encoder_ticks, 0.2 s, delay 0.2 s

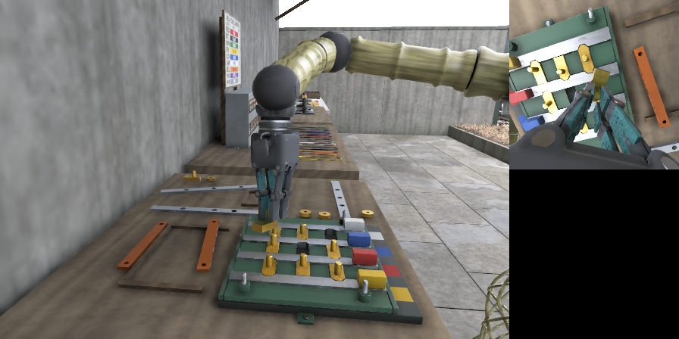R joints 100 29 75 95 100 73 21, 782 -8 108, 3 12 -99, 68 -73 -7, 11. Torso joints 647. Base. Camera 907 665 373, -13 -96 -26, -99 13 1
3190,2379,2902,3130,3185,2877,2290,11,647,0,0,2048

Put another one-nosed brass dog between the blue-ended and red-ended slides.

3177,2431,2905,3239,3146,2850,2007,1,647,0,0,2048
